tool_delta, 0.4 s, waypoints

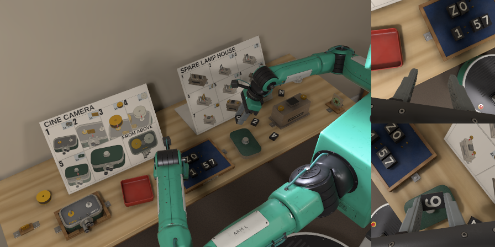R 192 1154 1120, -37 93 -4, -9 1 100, 36. L -64 1149 823, 2 93 36, 100 -1 -5, 52. Base. Camera 1298, -1 73 69, 100 2 0

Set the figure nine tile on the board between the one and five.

R603400551511501471494 L500500500500500500500 B500500500
